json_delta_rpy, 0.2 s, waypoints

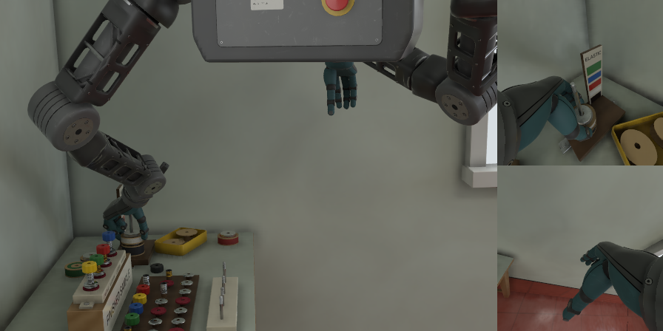R 525 74 368, 0 0 -100, 100 0 0, 96, tips 15 -12 123, 21 106 124, 4 106 125, -13 107 122. L 369 556 65, 39 -2 -92, -3 -100 1, 49, tips 15 -12 124, 23 -76 125, 6 -76 125, -10 -43 56. Base. Camera -1081 -275 591, 92 33 -21, 33 -94 -3

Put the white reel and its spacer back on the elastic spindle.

{"right": {"position": {"x": 0.2, "y": -0.4, "z": -0.1}}, "left": {"position": {"x": -0.1, "y": -1.2, "z": -1.7}, "rotation": {"roll": -0.1, "pitch": 0.1, "yaw": 0.0}, "grip": 0.56, "thumb": {"thumb_x": 0.0, "thumb_y": 3.0, "thumb_z": 0.0}, "index": {"index_x": 0.0, "index_y": -3.0, "index_z": 0.0}, "middle": {"middle_x": 0.0, "middle_y": -3.0, "middle_z": 0.0}, "ring": {"ring_x": 0.0, "ring_y": 1.5, "ring_z": 0.0}}, "base": {"forward": -0.1, "left": 0.0, "turn_left": 0.0}}
